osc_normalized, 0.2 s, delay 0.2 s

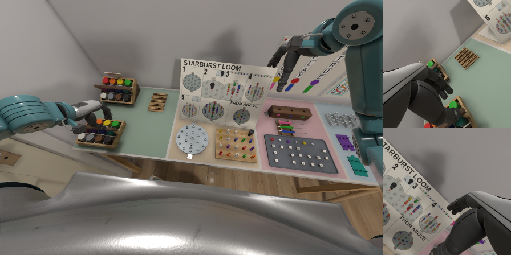R 495 -222 331, 0 0 -100, 100 0 0, 96, tips 15 -12 123, 21 106 124, 4 106 125. L 346 378 173, 0 0 -100, -100 0 0, 30, tips 15 -24 124, 21 -69 126, 4 -69 126. Base. Camera 115 8 603, 49 6 -87, 11 -99 0

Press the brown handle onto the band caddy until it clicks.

done
